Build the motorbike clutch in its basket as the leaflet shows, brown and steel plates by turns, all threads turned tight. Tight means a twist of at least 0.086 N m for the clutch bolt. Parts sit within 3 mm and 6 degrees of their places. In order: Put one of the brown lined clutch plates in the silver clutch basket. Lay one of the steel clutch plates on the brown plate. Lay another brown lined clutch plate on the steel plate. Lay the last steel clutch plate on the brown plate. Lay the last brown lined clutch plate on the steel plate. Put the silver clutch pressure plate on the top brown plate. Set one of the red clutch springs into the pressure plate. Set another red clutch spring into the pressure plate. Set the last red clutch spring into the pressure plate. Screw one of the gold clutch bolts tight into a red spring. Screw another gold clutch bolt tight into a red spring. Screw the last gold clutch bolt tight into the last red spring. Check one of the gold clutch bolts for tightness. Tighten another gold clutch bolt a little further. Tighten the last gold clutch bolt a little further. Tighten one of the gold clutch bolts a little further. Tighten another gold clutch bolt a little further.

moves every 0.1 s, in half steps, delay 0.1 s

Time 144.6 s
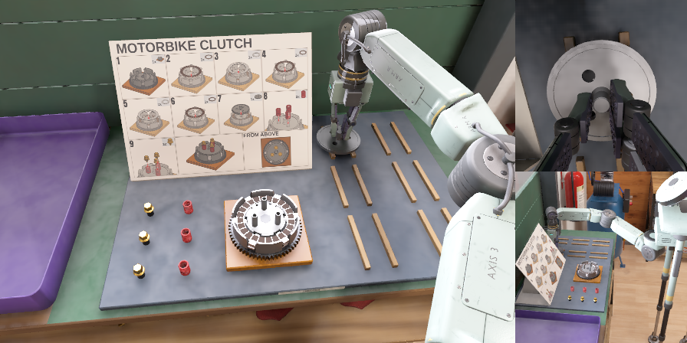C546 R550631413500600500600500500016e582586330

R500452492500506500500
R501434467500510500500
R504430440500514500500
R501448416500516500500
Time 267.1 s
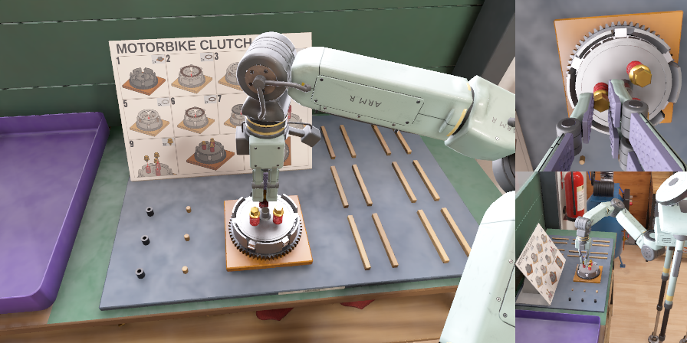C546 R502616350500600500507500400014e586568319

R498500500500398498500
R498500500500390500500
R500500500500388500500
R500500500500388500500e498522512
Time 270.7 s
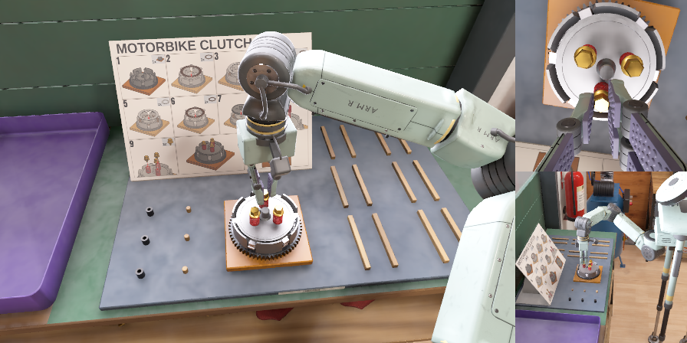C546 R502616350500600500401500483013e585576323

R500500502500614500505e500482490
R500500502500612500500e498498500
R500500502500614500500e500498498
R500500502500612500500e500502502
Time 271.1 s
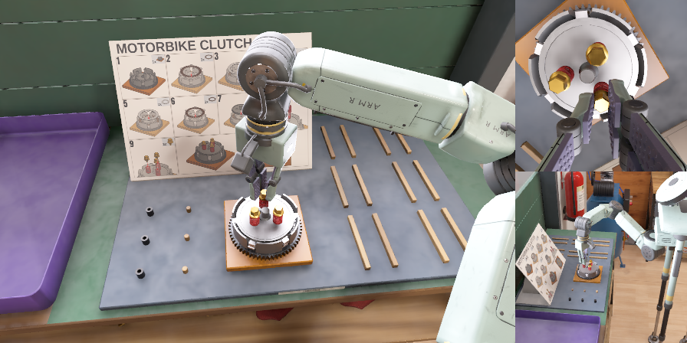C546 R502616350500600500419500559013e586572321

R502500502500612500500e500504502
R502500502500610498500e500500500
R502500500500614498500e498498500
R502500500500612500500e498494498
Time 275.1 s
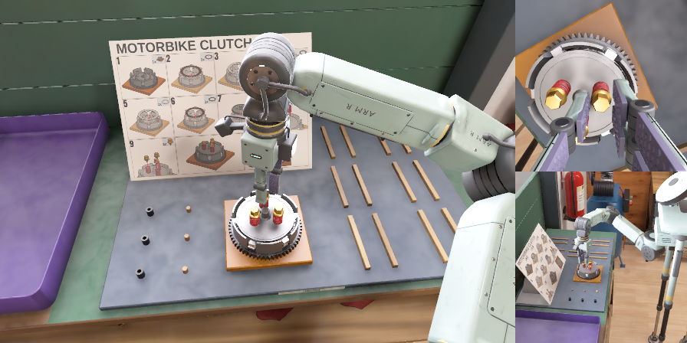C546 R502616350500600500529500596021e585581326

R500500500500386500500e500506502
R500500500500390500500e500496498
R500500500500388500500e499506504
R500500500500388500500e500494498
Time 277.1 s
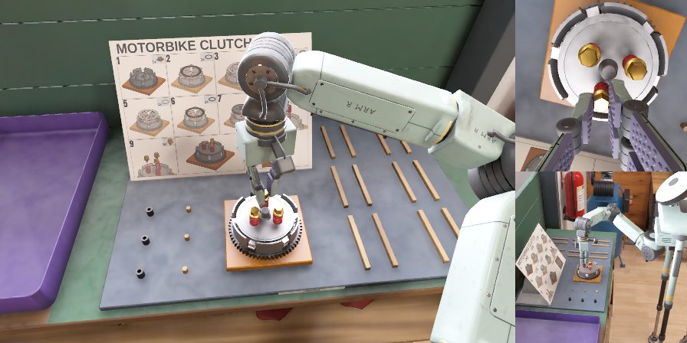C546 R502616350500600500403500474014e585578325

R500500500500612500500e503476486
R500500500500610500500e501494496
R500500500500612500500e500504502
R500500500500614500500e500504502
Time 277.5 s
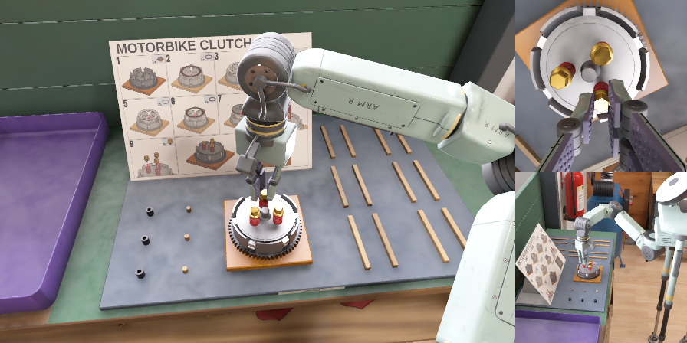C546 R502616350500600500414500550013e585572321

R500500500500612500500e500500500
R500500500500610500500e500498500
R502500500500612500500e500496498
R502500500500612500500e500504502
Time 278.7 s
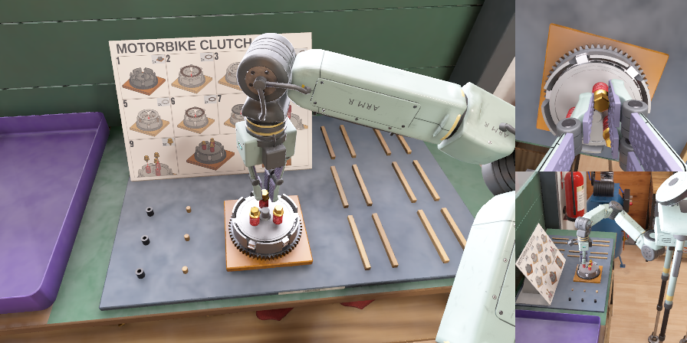C546 R501616350500600500597500524013e586572321

R502500500500614500500e500500500
R502500500500614500500e500496498
R502500500500610500500e500504502
R502500500500612500500e502506502
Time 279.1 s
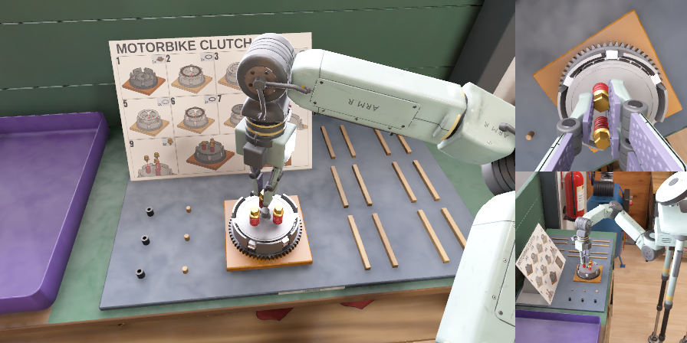C546 R502616350500600500584500446013e586572321

R502500500500612500500e500500500
R502500500500614500500
R502500500500604500500
R502500500500570500500
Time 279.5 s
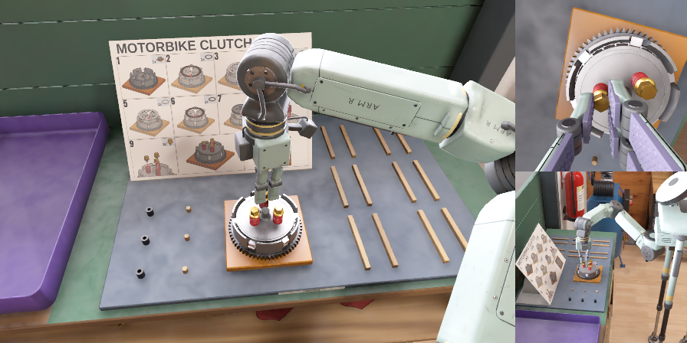C546 R502616350500600500522500403013e585571321

R502500500500530500500
hold
hold
R500500500500500500510
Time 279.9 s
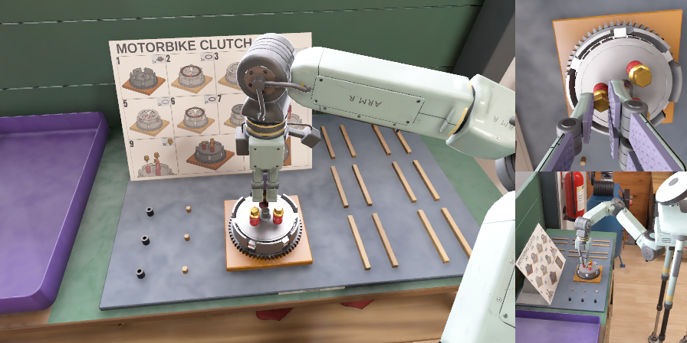C546 R502616350500600500501500400013e585566318

R500500500500500500508
hold
hold
R500498500500496500500
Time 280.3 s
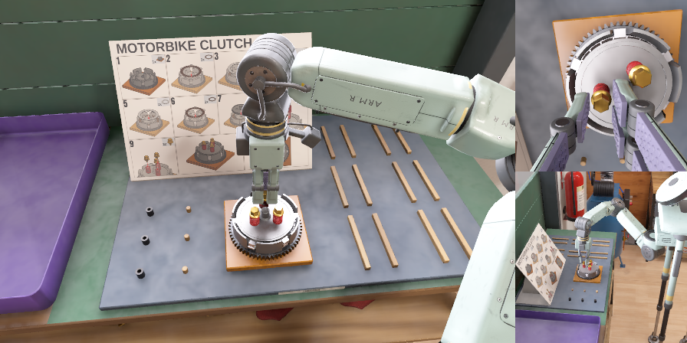C546 R502616350500600500501500400021e585566318

R500490500500488500500
R500482500500472500500e498512508
R498482498500442500500e496524518
R497488495500414500500e497536524
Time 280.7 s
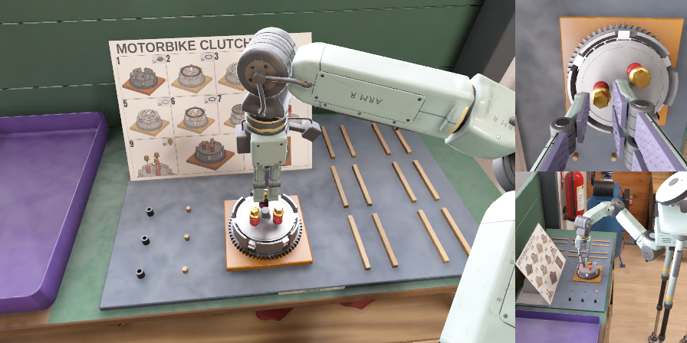C546 R502614350500600500514500401021e585567319

R496494491500398500500e494542527
R496498491500394500500
R496500489500392500500
R494500489500394498500
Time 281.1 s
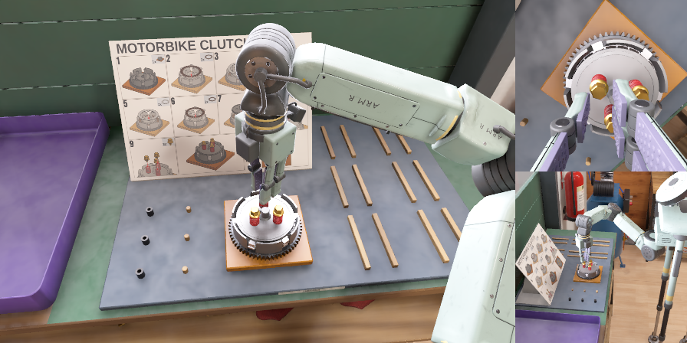C546 R501612349500600500576500435021e585575324

R495500487500394498500e494512509
R494500489500392500500e495502503
R495500487500392500500e498494498
R493500486500392500500e495502503
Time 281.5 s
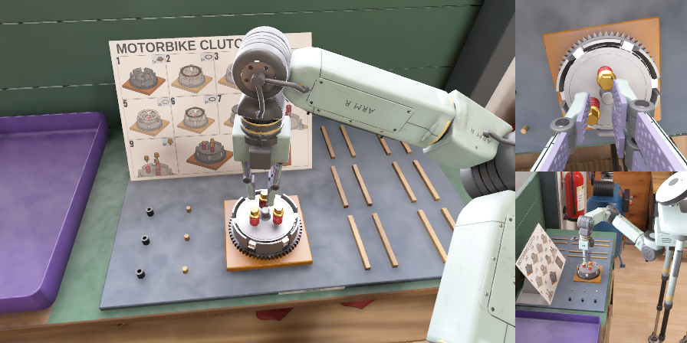C546 R500612346500600500600500504021e583579326

R495500487500394500500e498500502
R494500489500394500500e497504504
R494500489500396500500e498496500
R494500489500396500500e495502503
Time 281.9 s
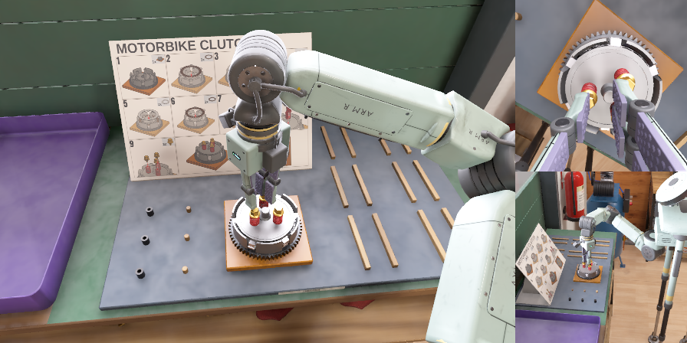C546 R498612344500600500570500572021e583579326

R496500489500400500500e498496500
R496502489500406500500e498502502
R496502491500416500500e501492496
R495502493500420500500e498502502
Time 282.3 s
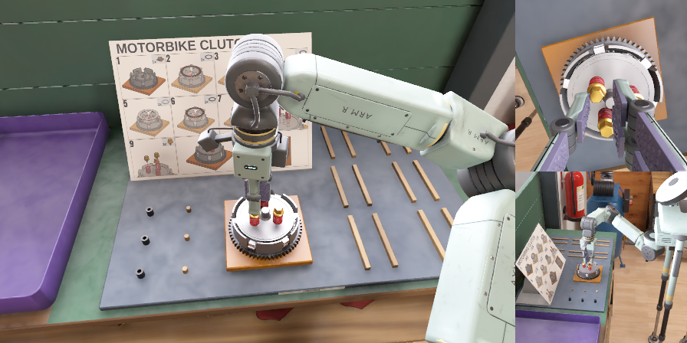C546 R498613341500600500509500600021e582579327

R499502496500430500500e500504502
R498506498500442500500e500496498
R500514498500466500500
R500520498e505500497
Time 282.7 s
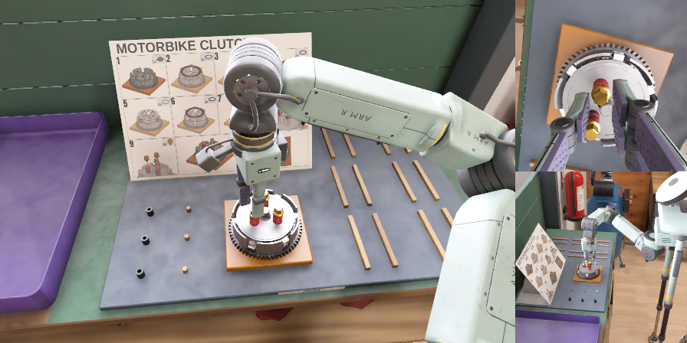C546 R497613341500600500464500593021e582579327

R500518500
hold
hold
hold
R500500500500500500479
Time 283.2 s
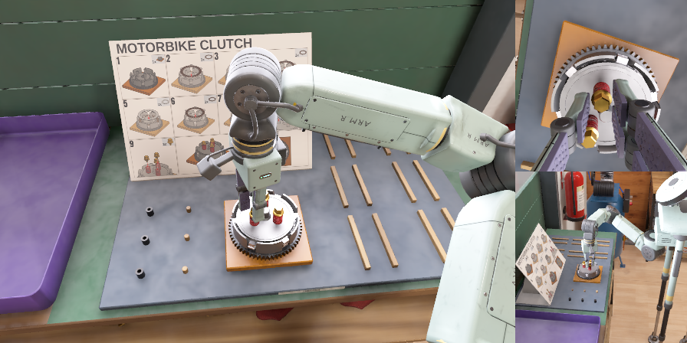C546 R497616340500600500462500592021e583579326

hold
hold
hold
hold
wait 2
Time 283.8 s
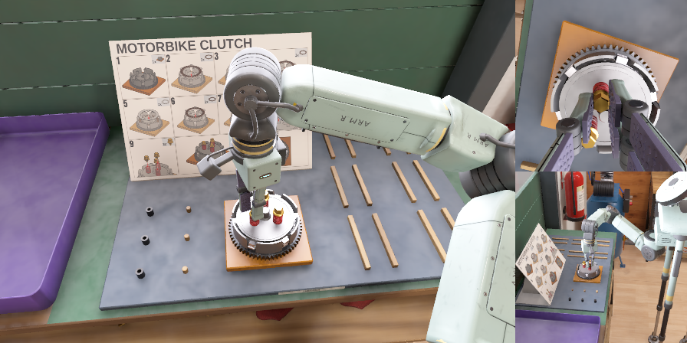C546 R497616341500600500462500592014e583579326

hold
R500498500498502500500
R500498500498506500500
R500498500500524500500
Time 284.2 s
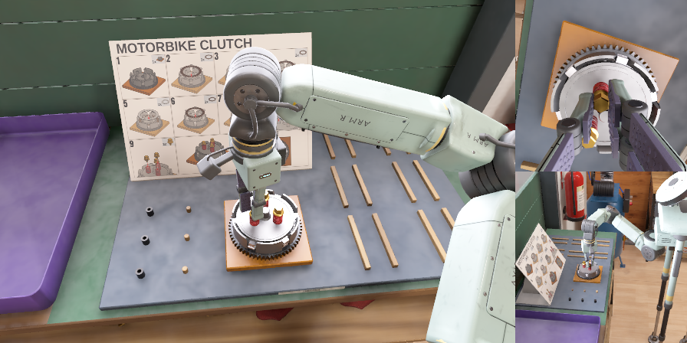C546 R497616341500600500462500593013e583579326

R500498500500548500500
R500498500500564500500
R500498500500570500500
R500498500500572500500
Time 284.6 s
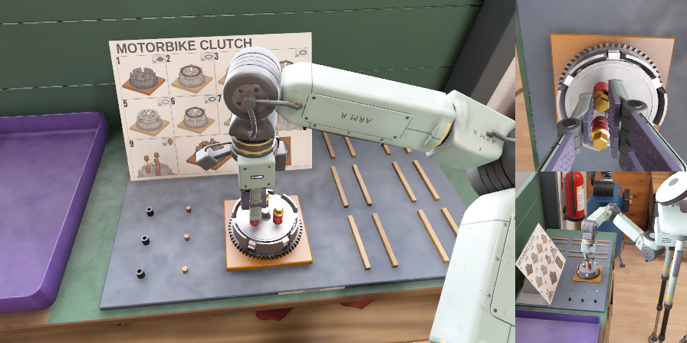C546 R497616340500600500494500600013e583575324

R500498500500572500500e503492495
R502500500500558500500e499506504
R500500500500530500500
hold
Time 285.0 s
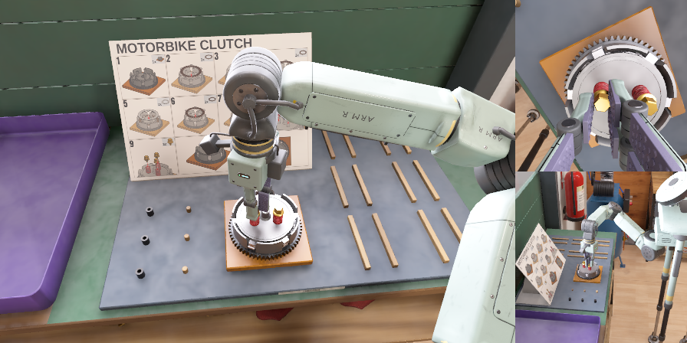C546 R497616340500600499537501593013e584573323

hold
R502500502500530500500e501490494
R502500502500560500500e500500500
R502500502500580498500e500496498
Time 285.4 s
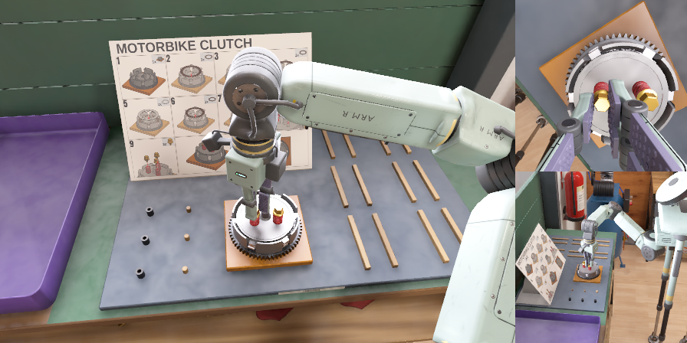C546 R497616340500600499550501587013e584572322

R500500500500584498500e497506504
R500500500502586500500e501496496
R502500500502580500500e503494495
R500500500500552500500
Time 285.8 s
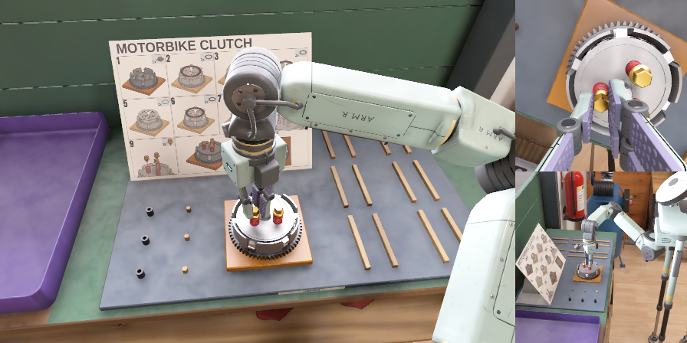C546 R497616341500600500589500545014e584572322

hold
hold
hold
R502500500500500500510
R502500500500500500508
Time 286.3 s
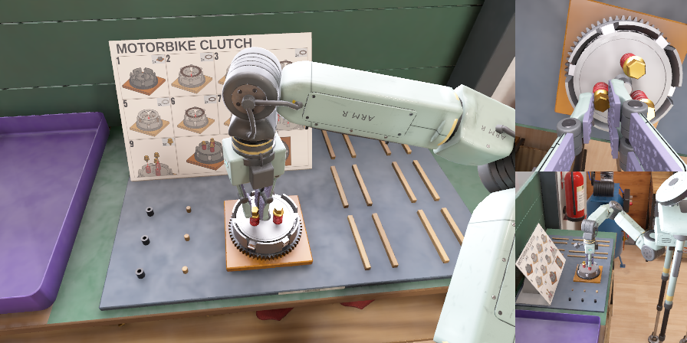C546 R497616340500600500595500530013e584571322

hold
hold
R498494500500494500500
R498484500500484500500
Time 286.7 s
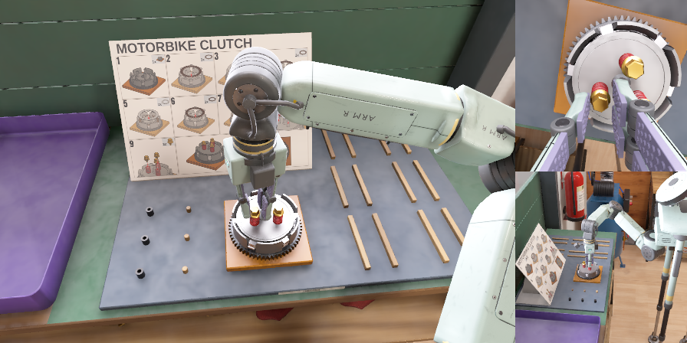C546 R497616341500600500595500530021e584571322

R500480500500462500500e496516511
R504486499500432500500e496534520
R508492500500408500500
R510496502500400500500e499532516
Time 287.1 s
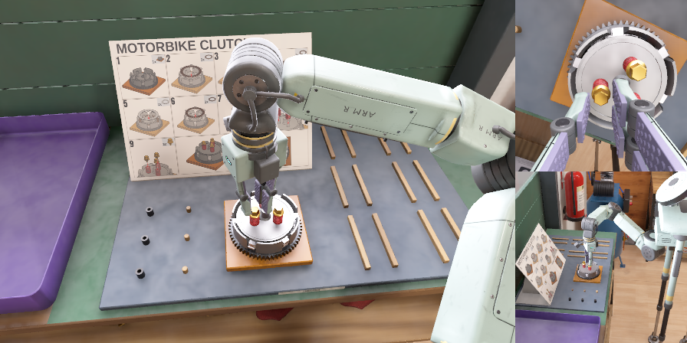C546 R497613340500600500584500555021e583574324

R510498502500396500500e503516507
R512498500500396500500e509498494
R514500501500398500500e509500494
R514500501500396500500e510496492
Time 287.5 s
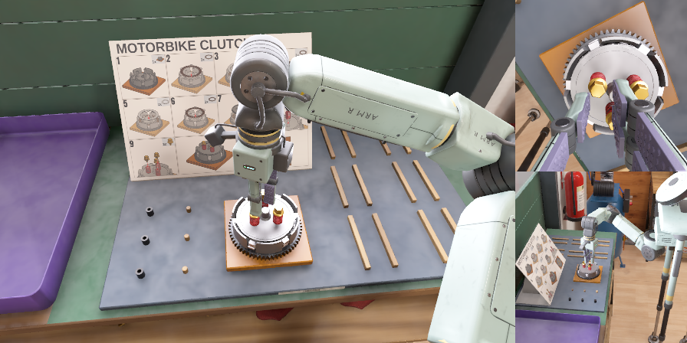C546 R499612341500600500527500596021e584579325

R514500503500396500500e512498492
R514500501500396500500e509500494
R514500501500396500500e512498492
R514500501500394500500e511502494
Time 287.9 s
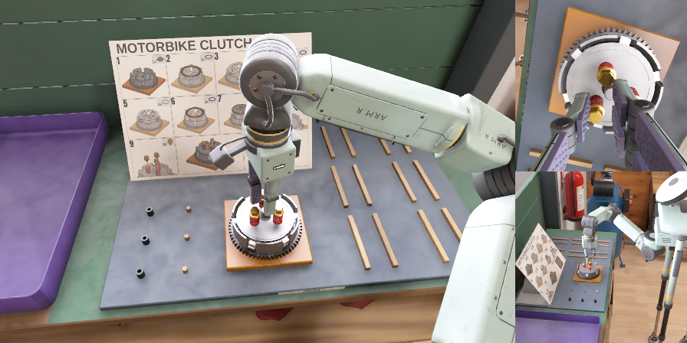C546 R502612341500600500456500590021e587579324

R514500501500396500500e512498490
R512500500500400500500e512500492
R512500502500402500500e510498492
R512500502500406500500e509500494
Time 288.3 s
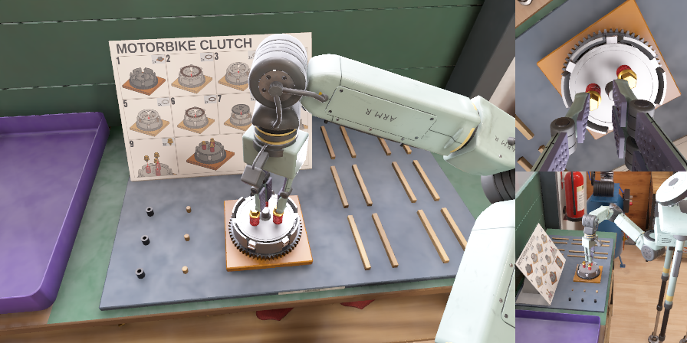C546 R505612341500600500407500538021e589578322

R510502502500412500500e509500494
R508502500500422500500e506506499
R506504499500430500500e507498495
R504506501500438500500
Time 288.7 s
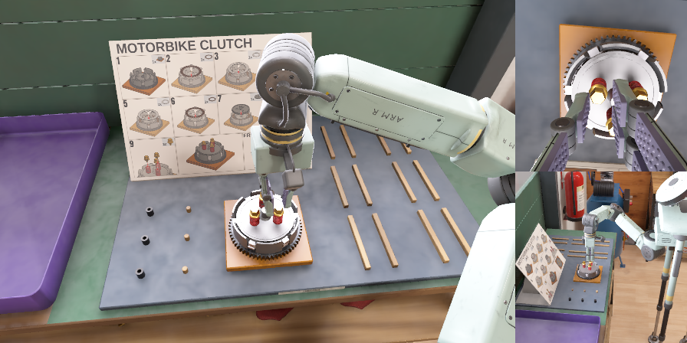C546 R507612341500600500403500477021e591579321

R502510500500456500500e504508501
R500518500500478500500
R500518500
R500510500
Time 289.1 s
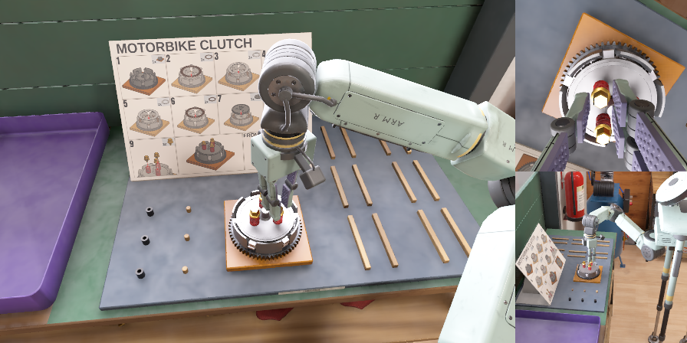C546 R508615341500600500415500447021e592580321

hold
hold
R500500500500500500479
hold
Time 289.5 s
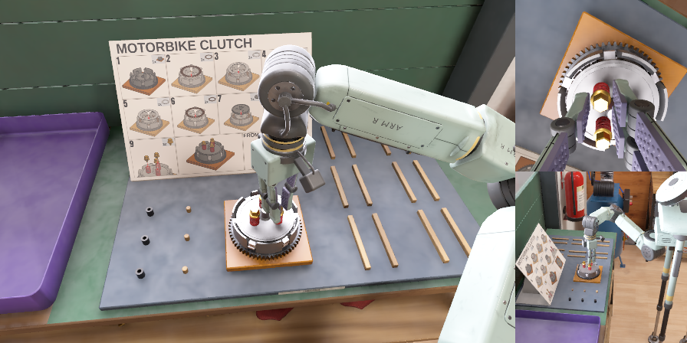C546 R508616341500600500415500447021e592581322

hold
hold
hold
hold
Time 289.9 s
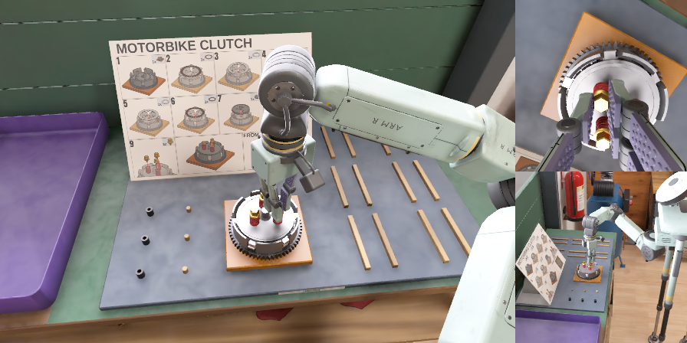C546 R508616342500600500415500447013e592581322

R500500500500502500500
R500500500500506500500
R500500500500514500500
R500500500500536500500
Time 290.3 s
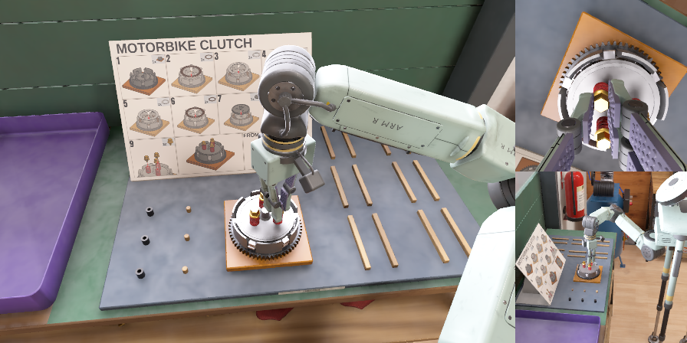C546 R508616342500600500414500449013e592581321

R500500500500564500500
R500500500500590500500
R500500500500608500500
R500500500500614500500e502470482
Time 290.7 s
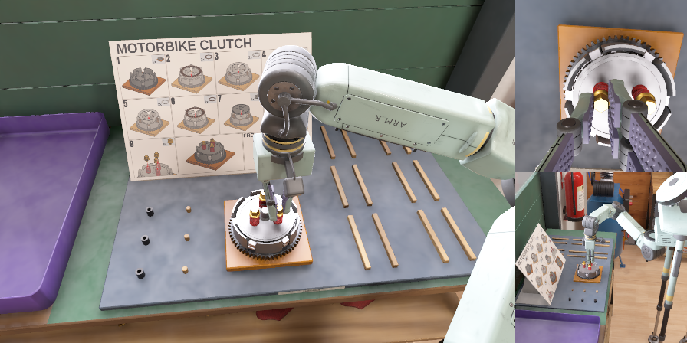C546 R508616342500600500400500495013e593576319

R500500500500616500500e499490494
R500500500500618500500e500500500
R500500500500620500500e500500500
R500500500500618500500e500502502
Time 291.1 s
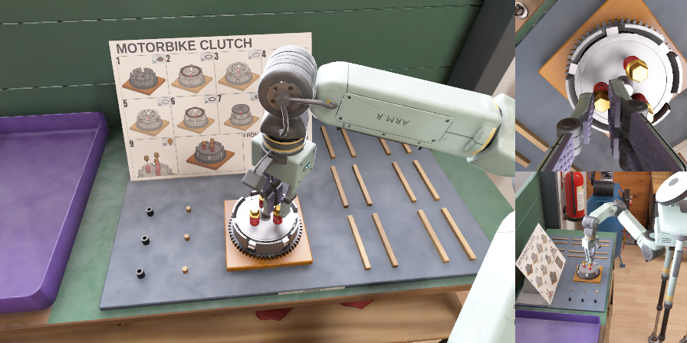C546 R508616341500600500427500569013e593572316

R500500500500618500500e499494496
R500500502500618500500e500498498
R500500500500612500500e500500500
R500500500500572500500
